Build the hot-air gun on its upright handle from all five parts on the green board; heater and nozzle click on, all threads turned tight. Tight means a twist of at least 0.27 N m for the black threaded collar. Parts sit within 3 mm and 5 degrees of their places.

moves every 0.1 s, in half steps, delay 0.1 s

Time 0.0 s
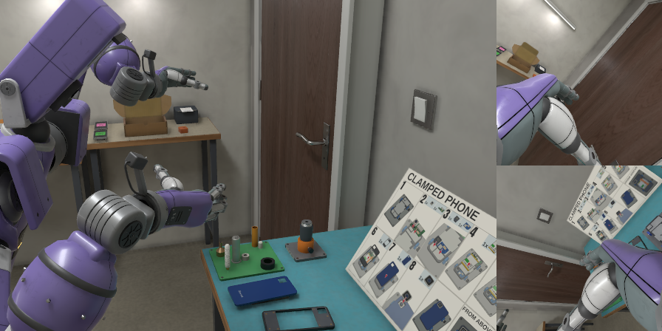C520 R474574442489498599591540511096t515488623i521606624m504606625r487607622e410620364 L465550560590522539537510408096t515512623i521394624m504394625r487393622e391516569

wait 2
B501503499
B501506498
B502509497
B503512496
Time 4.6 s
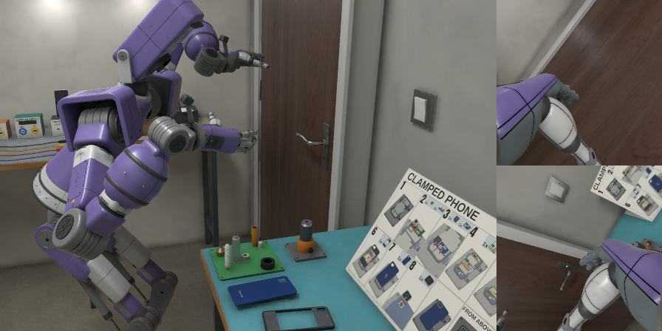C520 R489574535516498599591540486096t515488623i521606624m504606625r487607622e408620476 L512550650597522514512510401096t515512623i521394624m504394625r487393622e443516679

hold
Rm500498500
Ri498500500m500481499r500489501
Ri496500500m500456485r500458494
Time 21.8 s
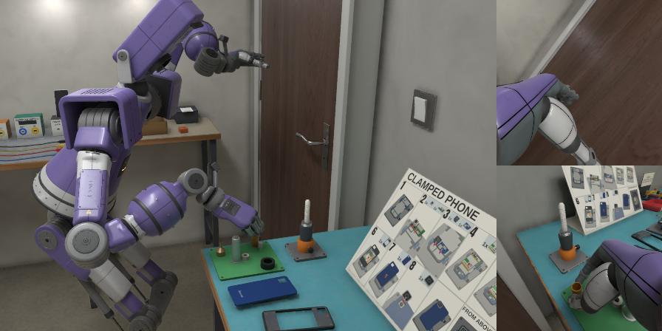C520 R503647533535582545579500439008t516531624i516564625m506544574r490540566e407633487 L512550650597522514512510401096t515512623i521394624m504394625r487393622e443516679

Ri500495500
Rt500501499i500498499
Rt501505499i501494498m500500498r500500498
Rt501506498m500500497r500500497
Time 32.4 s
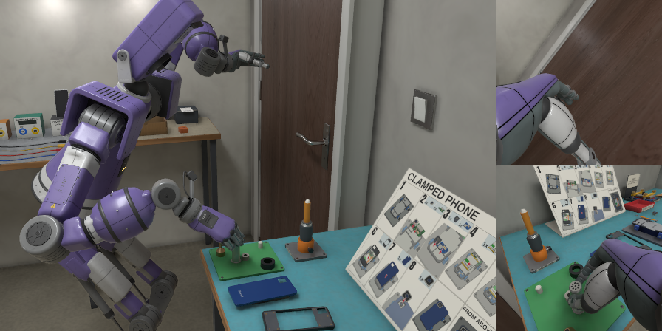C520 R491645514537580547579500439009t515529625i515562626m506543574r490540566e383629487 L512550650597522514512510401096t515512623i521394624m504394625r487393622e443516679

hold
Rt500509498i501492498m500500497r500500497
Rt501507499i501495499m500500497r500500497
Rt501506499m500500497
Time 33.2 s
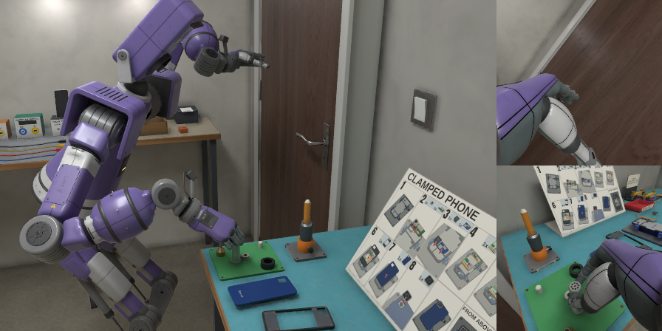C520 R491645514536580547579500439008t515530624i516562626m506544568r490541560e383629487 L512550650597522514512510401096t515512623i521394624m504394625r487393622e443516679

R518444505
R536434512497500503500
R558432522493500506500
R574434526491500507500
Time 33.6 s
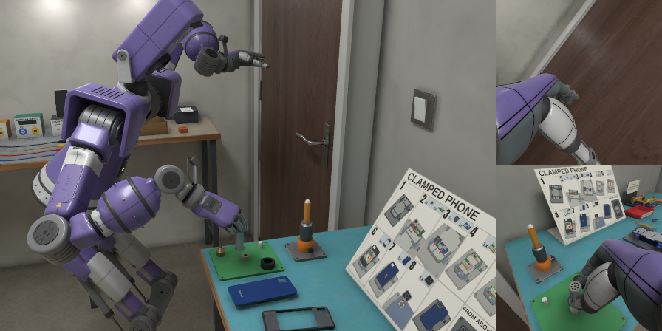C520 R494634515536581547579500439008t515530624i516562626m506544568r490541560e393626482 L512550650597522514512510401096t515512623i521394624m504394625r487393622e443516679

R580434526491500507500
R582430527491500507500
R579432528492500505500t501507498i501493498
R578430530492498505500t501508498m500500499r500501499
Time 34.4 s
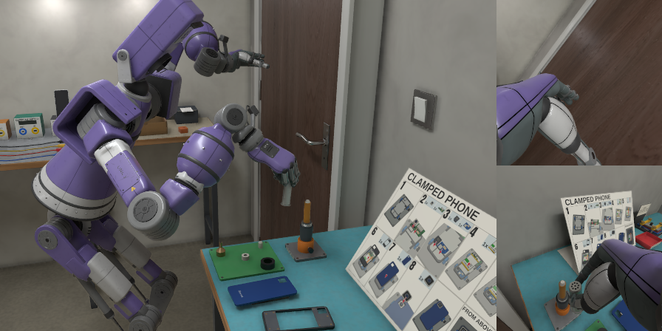C520 R527607526526590535579501439008t515530624i516562626m506544566r490542559e449613488 L512550650597522514512510401096t515512623i521394624m504394625r487393622e443516679

R562490524494500504500t501508498i501492498r500500499
R544506515m500501499
R521518506498500499500r500500499
R506518500t501507498i501493498
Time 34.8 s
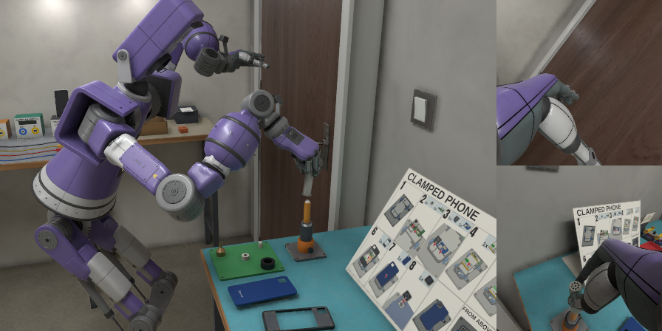C520 R540604531522592531579501439008t515530624i516562626m506544566r490542558e461607496 L512550650597522514512510401096t515512623i521394624m504394625r487393622e443516679

R500510500t500505499i500495499m500500501r500500501
hold
Rm500499502
Rr500499501
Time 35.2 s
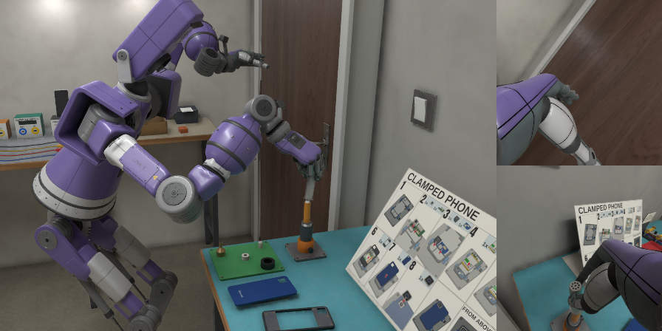C520 R540607531523592531579500439008t515530624i515562626m506545566r490542559e460609496 L512550650597522514512510401096t515512623i521394624m504394625r487393622e443516679

R500500500497500501500
R500502500494500500500
R499504502492500499500
R499504502491500501500
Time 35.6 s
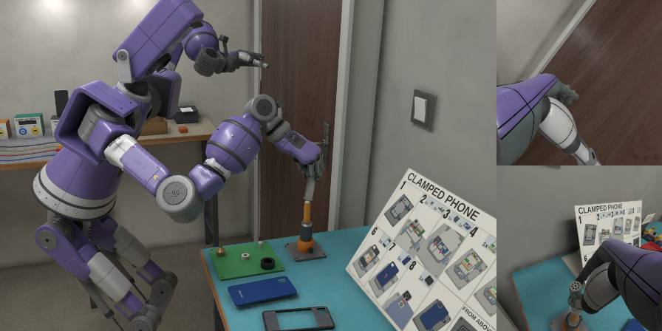C520 R540607531523593529579499439008t515530624i515562626m506544567r490541560e460608496 L512550650597522514512510401096t515512623i521394624m504394625r487393622e443516679

R499504502493500502500
R500506500496500500500
R500506500
R500506500
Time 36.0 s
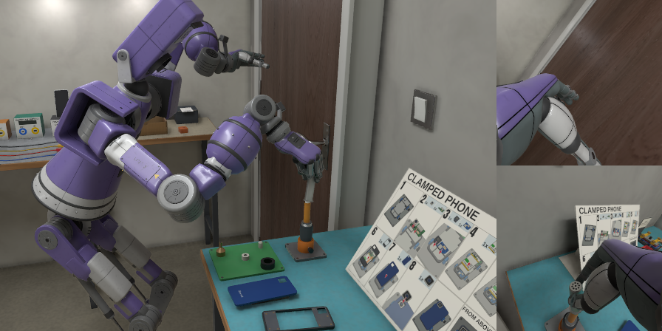C520 R540608531523594524579496439008t515530624i515562626m506544567r490541560e461608497 L512550650597522514512510401096t515512623i521394624m504394625r487393622e443516679

R498506499
R497504497
R497502492503500497500
R494500489509500493500
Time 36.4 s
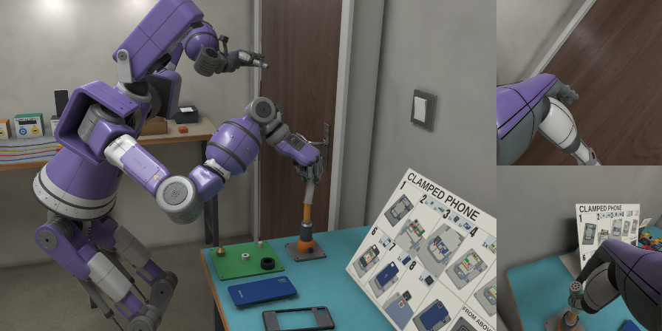C520 R540609530523594524579496439008t515530624i515562626m506544567r490541560e460609496 L512550650597522514512510401096t515512623i521394624m504394625r487393622e443516679

R490500488515500489500
R488500487518500487500
R490502488518500486500
R492504488518500486500
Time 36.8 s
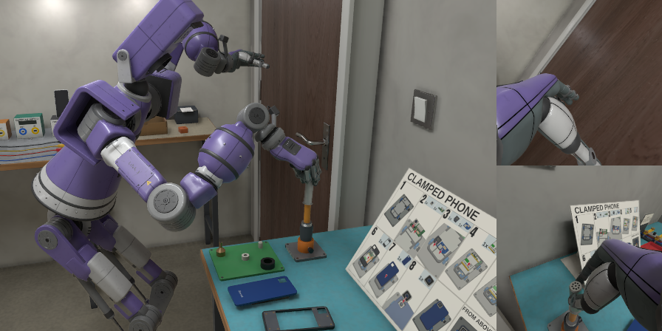C520 R538609528529590533579496439008t515530624i515562626m506544567r490541560e454613493 L512550650597522514512510401096t515512623i521394624m504394625r487393622e443516679

R495506492515500489500
R499506497
R501506503
hold
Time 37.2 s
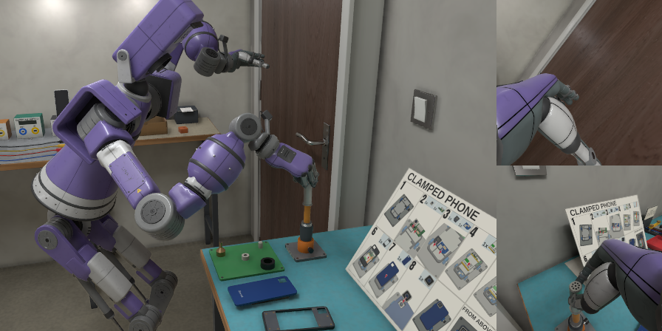C520 R538610527536584541579496439008t515530624i515562626m506544567r490541560e449617491 L512550650597522514512510401096t515512623i521394624m504394625r487393622e443516679

hold
hold
R500508500
R502516501
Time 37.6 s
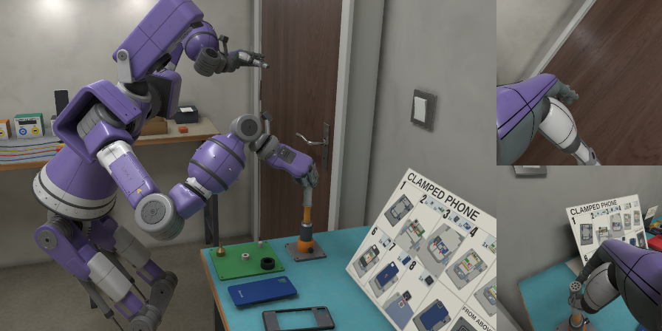C520 R538611527536584541579496439008t515530624i515562626m506544567r490541560e449617491 L512550650597522514512510401096t515512623i521394624m504394625r487393622e443516679

R500524500
R500528500
R498530499
R500530500e485510494
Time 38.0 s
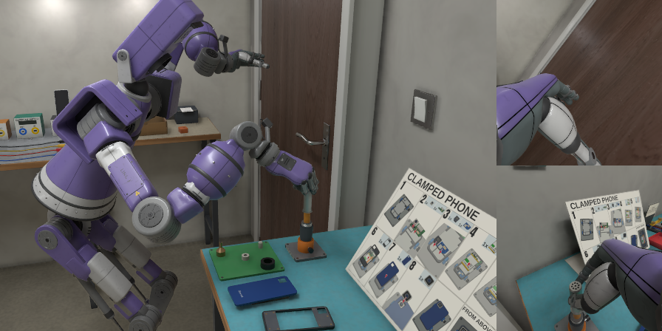C520 R538616527536584541579496439008t515530624i515562626m506544567r490541560e447619491 L512550650597522514512510401096t515512623i521394624m504394625r487393622e443516679

R500528500
R500524500
R500518500
R500514500
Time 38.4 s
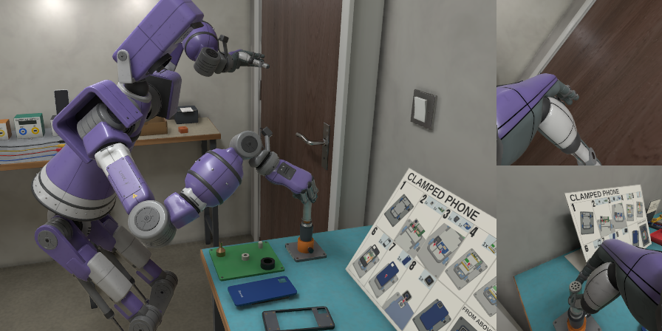C520 R538622527536584541579496439008t515530624i515562626m506544567r490541560e444621490 L512550650597522514512510401096t515512623i521394624m504394625r487393622e443516679

hold
R498502499
hold
R500500500
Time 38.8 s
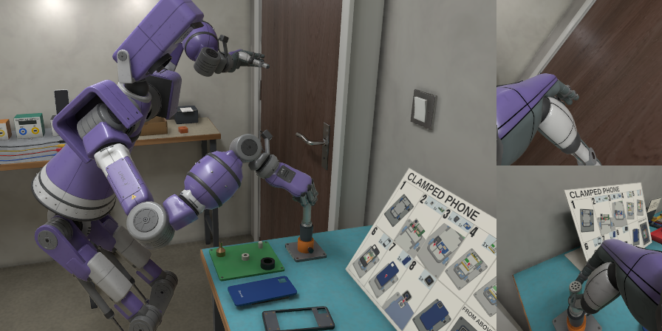C520 R538623527536584541579496439008t515530624i515562626m506544567r490541560e443622491 L512550650597522514512510401096t515512623i521394624m504394625r487393622e443516679

Rt501503500i501495499m500500501r500500501
Rt500501500i500498500r500500501
Rt500499500i500501500m500500499r500500499
Ri500502500m500500499r500500499
Rt500498500i500502500
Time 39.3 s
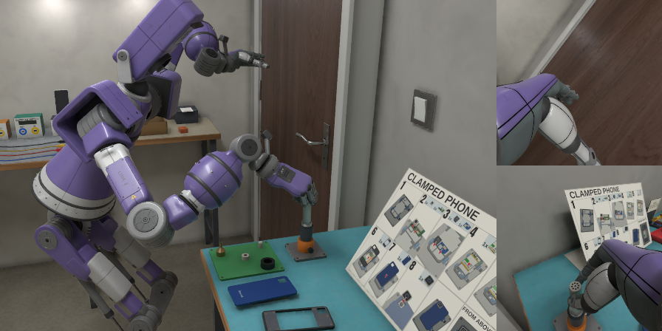C520 R538623527536584541579496439009t515529625i515563626m507544568r490541560e443622491 L512550650597522514512510401096t515512623i521394624m504394625r487393622e443516679

Rt500498500i500503500
Rt500494500i499507500m500500501r500500501
Rt500496500i500506499m500499503r500499504
Rt500498500i500504499m500498504r500499505
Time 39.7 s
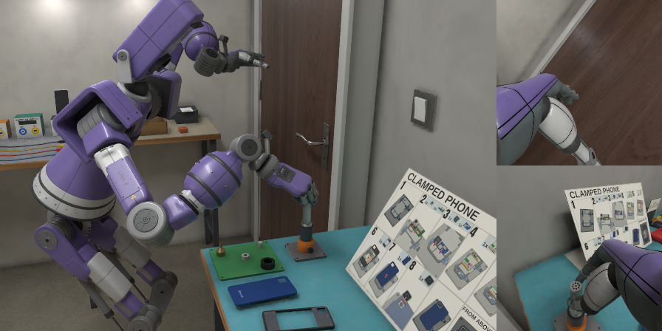C520 R538623527536584541579496439014t515526625i515566626m507544567r490541559e443622491 L512550650597522514512510401096t515512623i521394624m504394625r487393622e443516679

Rm500499504r500500505
Ri500499500r500500503
Ri500499500m500500502
Rm500501502
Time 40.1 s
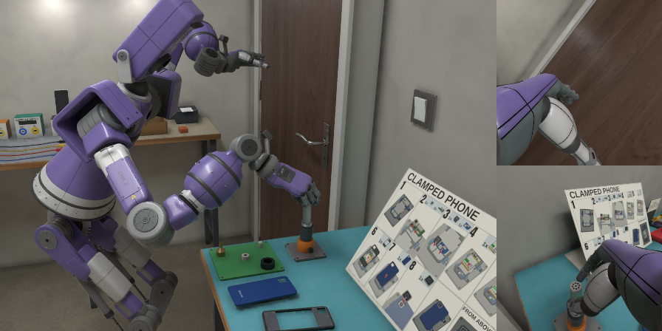C520 R538623527536584541579496439017t515524625i515570625m507542572r490540565e443622491 L512550650597522514512510401096t515512623i521394624m504394625r487393622e443516679

hold
R498496499
R492486488m500501501
R481476476t500497500i500502500
R471470470t500494500i500506500
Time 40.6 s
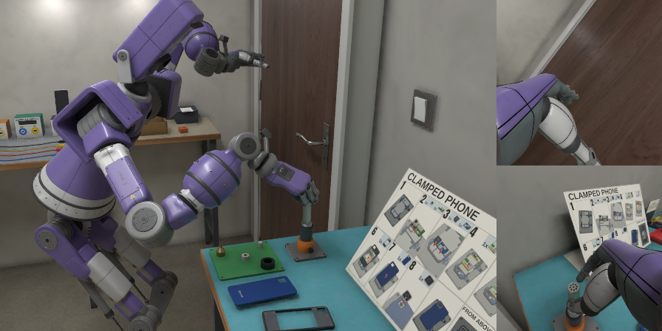C520 R536621526536584541579496439017t515524625i515569625m507543574r490540566e443622490 L512550650597522514512510401096t515512623i521394624m504394625r487393622e443516679

R465468468
R463470469
R466476472
R479484483
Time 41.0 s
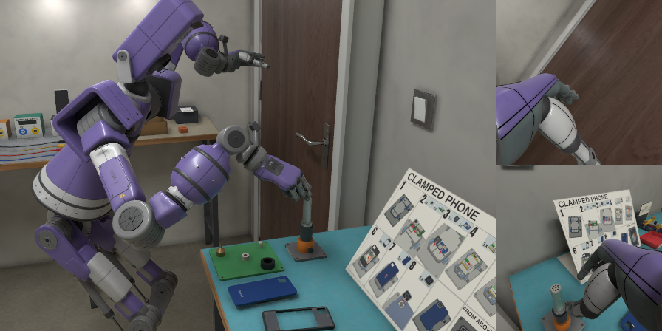C520 R529615519536584541579496439026t515519625i515575625m507544574r490540566e438619484 L512550650597522514512510401096t515512623i521394624m504394625r487393622e443516679

hold
R500500500
hold
hold
Rt500497501i500504501m499500505
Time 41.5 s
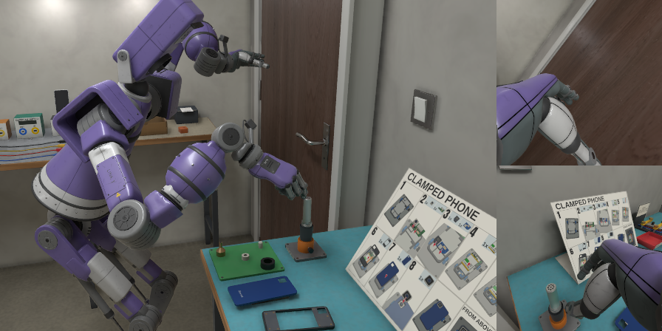C520 R527613518536584541579496439026t515518625i515575625m507544574r490540566e436618482 L512550650597522514512510401096t515512623i521394624m504394625r487393622e443516679

Rt500488502i503514502m498505523
Rt500477500i504523500m498528544
Rt500474498i507523498m500552544
Rt500481497i504514498m503552528
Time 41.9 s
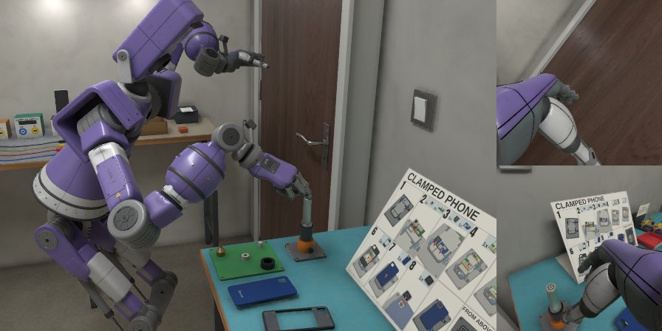C520 R527613518536584541579496439058t515502626i519594627m506556609r490540566e436618482 L512550650597522514512510401096t515512623i521394624m504394625r487393622e443516679

Ri504508498m501534508
Rm501518500
hold
R498502499500498500500t500502501i500495501m500497500
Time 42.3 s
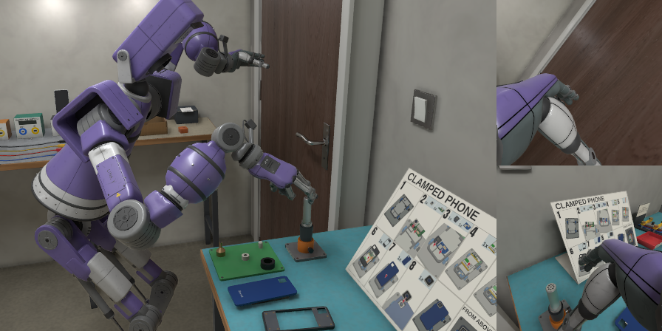C520 R527613518536584541579496439096t515488623i524605624m507603625r490540566e436618482 L512550650597522514512510401096t515512623i521394624m504394625r487393622e443516679

R497508497496492500500t500507501i500489501m500488500
R494514493491484501500t500511501i500485501
R490522492487476501500t500513501i500488500m500488500
R486528491484472502500i500489500m500488500
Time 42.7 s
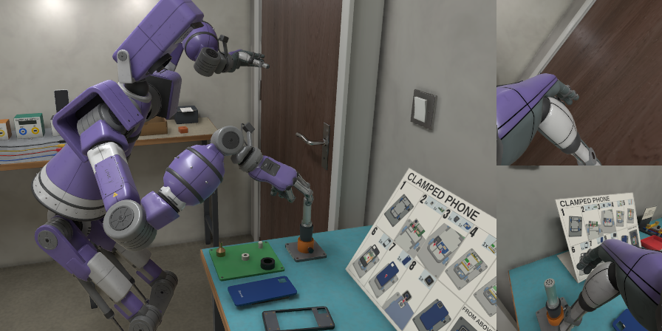C520 R526616517532586540584494446082t515495624i524592626m507593625r490540566e434617481 L512550650597522514512510401096t515512623i521394624m504394625r487393622e443516679

R485532490481468504500i500488500m500488500
R485532490481466504500t500503498i500495500m500495500
R486532491481468504500t500508499i500495500m500495500
R486530491481468504500t500510500
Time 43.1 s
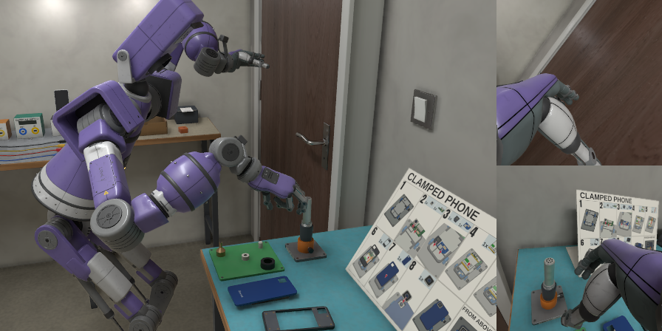C520 R523622515521591535594490468062t515505625i523581625m507582625r490540566e428615477 L512550650597522514512510401096t515512623i521394624m504394625r487393622e443516679

R485530490481468504500t500501500
R485532490481468504500t500505500i500496499m500496499r500500498
R484532492481468504500i500499500m499500500r500500501
R486532492482468502500i500499500m500499500r500500501
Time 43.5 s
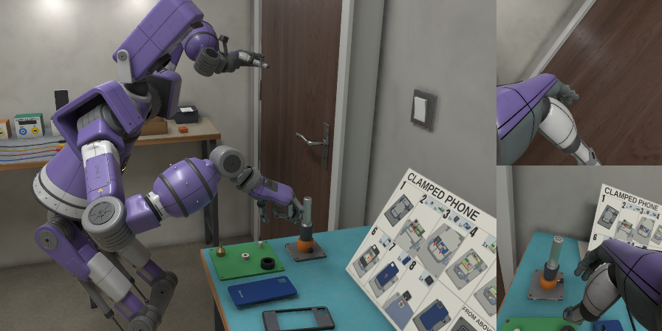C520 R519629512512596525599490492051t515511625i523577625m507577625r490540565e425613475 L512550650597522514512510401096t515512623i521394624m504394625r487393622e443516679

R485532490482468502500t500501500i500502500m500502500
R484532492481468504500t500501500i500501500m500501500
R484534492481468504500
R486534492481468504500
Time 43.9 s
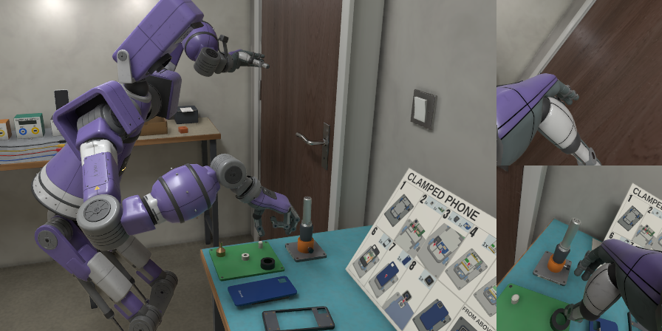C520 R515636510505599514598493517049t515514624i523578625m506579625r490540566e422611473 L512550650597522514512510401096t515512623i521394624m504394625r487393622e443516679

R486536492481468504500
R486540492483470504500
R489544494489478502500
R493544495493488502500
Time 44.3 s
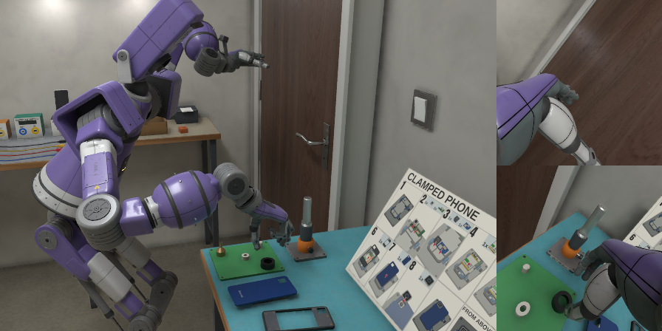C520 R512644508500600502592499539049t515515624i524579625m506579625r490540566e422611473 L512550650597522514512510401096t515512623i521394624m504394625r487393622e443516679

R496528499
hold
R500502500
hold
R500502500
R499512502
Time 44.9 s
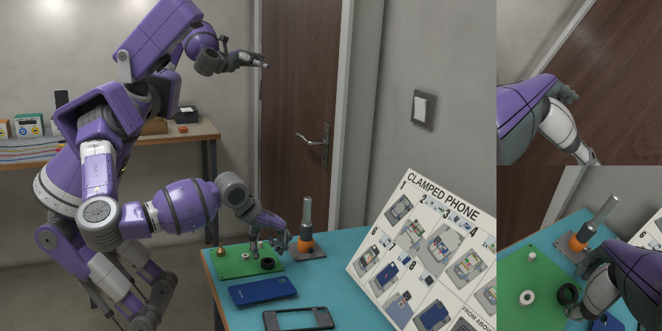C520 R512649507500600500591500542049t515515624i524579625m506579625r490540566e421612473 L512550650597522514512510401096t515512623i521394624m504394625r487393622e443516679

R499522502
R500526500
R502526501
R502522501
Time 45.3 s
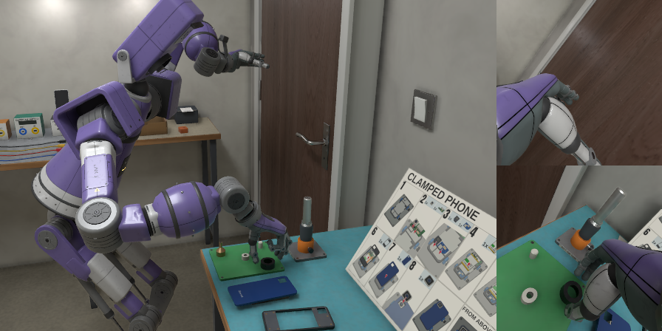C520 R512653508500600500591500542049t515515624i524579625m506579625r490540566e420613474 L512550650597522514512510401096t515512623i521394624m504394625r487393622e443516679

R500516500
R500510500
hold
hold
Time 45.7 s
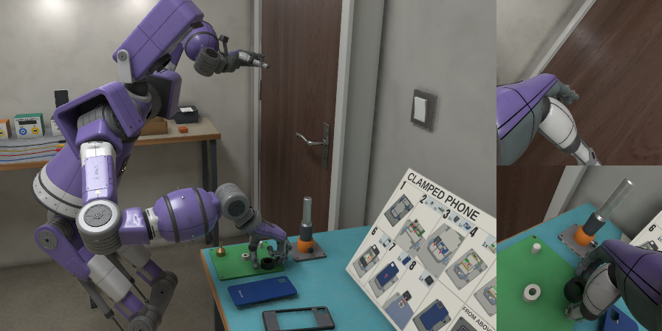C520 R512657508500600500591500542049t515515624i524579625m506579625r490540566e420615475 L512550650597522514512510401096t515512623i521394624m504394625r487393622e443516679

Rt500503500i500497500m500497500
Rt500505500i500495500m500495500
hold
Rt500505500i500495500m500495500
Rt500504500i500495500m500495500
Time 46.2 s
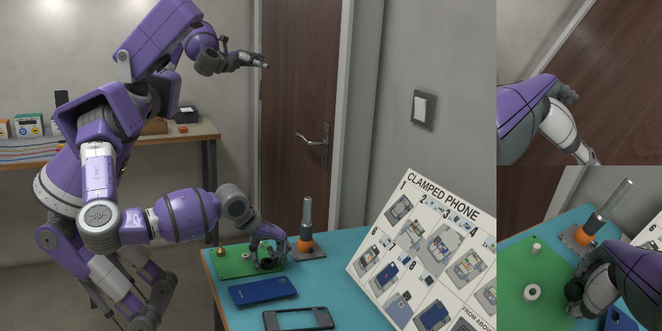C520 R512657508500600500591500542041t515518624i524575625m506575625r490540566e420615475 L512550650597522514512510401096t515512623i521394624m504394625r487393622e443516679

Rt500504500i500495500m500495500
Rt500504500i500495500m500495500
Rt500500499i500495500m500495500
Rt500503500i500499500m500499500
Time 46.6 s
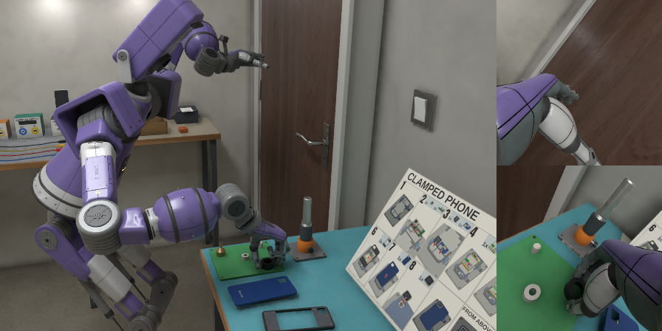C520 R512657508500600500591500542033t515521625i524570625m506569625r490540566e420615475 L512550650597522514512510401096t515512623i521394624m504394625r487393622e443516679

Rt501509498i500498499m500498499r500500498
Rt501516497i499496499m500497498r500500497
Rt501516496i499494498m500494497
Rt501515497i499492498m500493498r500500497
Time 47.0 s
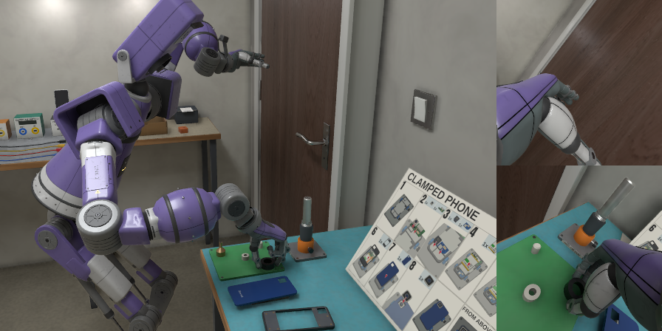C520 R512657508500600500591500542031t515523624i524569625m506569625r490540565e420615475 L512550650597522514512510401096t515512623i521394624m504394625r487393622e443516679

Rt501514497m500492498r500500497
hold
Rr500500497
hold
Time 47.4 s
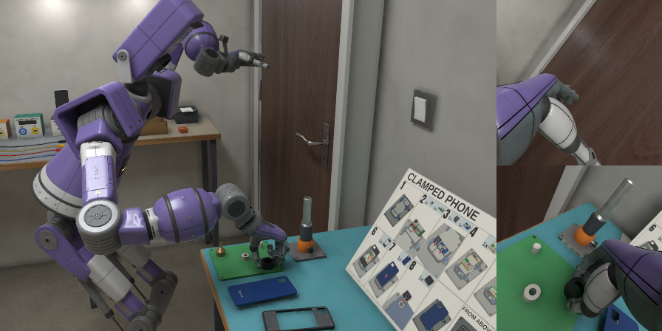C520 R512657508500600500591500542030t515523624i524569625m506568625r490540561e420615475 L512550650597522514512510401096t515512623i521394624m504394625r487393622e443516679

R500498500r500501497
R500486500
R500472500
R505450504500496500500r500501498
